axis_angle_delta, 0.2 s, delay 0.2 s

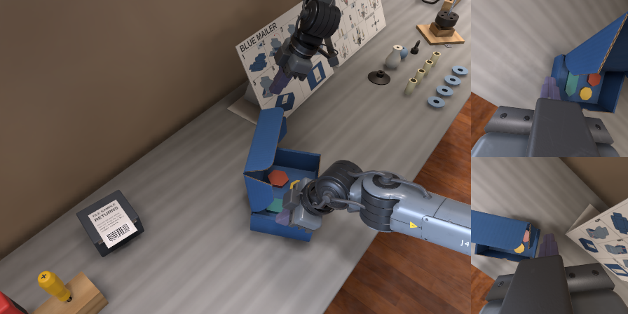R 402 -164 1044, 38 7 -92, 40 -91 10, 0. L 322 151 932, 42 -12 -90, 5 -99 15, 0. Base. Camera 321 584 1625, 16 -64 -75, -97 -24 -1

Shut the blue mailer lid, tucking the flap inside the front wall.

right position: 1.4 1.1 -4.6; rotation: 0.62 0.28 -0.73 27.4
left position: 7.0 0.3 4.6; rotation: -0.74 0.65 0.13 8.3; gripper: 0.0
